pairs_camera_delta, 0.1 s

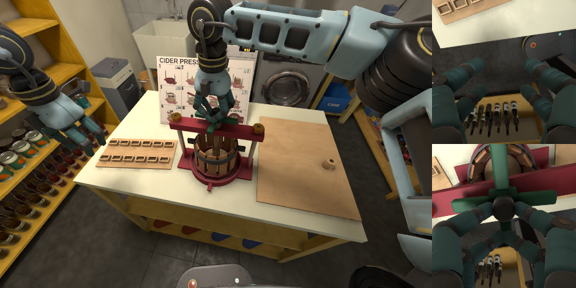R -6 -81 466, 1 65 76, 93 27 -24, 18, tips 19 -17 130, 19 17 131, -19 5 126, -19 -5 126. L -324 -2 415, 0 65 76, 94 26 -22, 43, tips 19 30 131, 19 -30 131, -19 -29 131, -19 29 131. Base. Head -4 50. Camera 1422, 0 -64 -77

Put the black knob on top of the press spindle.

R: position x=+0 y=+5 z=+6 rotation rx=-0.1 ry=-0.1 rz=+0.0 grip=-15 thumb thumb_x=+0 thumb_y=+27 thumb_z=-13 index index_x=+0 index_y=-42 index_z=-30 middle middle_x=+0 middle_y=-26 middle_z=-19 ring ring_x=+0 ring_y=+25 ring_z=-19 | L: position x=+0 y=+0 z=+0 grip=-1 thumb thumb_x=+0 thumb_y=+0 thumb_z=+0 index index_x=+0 index_y=+0 index_z=+0 middle middle_x=+0 middle_y=+0 middle_z=+0 ring ring_x=+0 ring_y=+0 ring_z=+0 | base forward=+0 left=+0 turn_left=+0.0
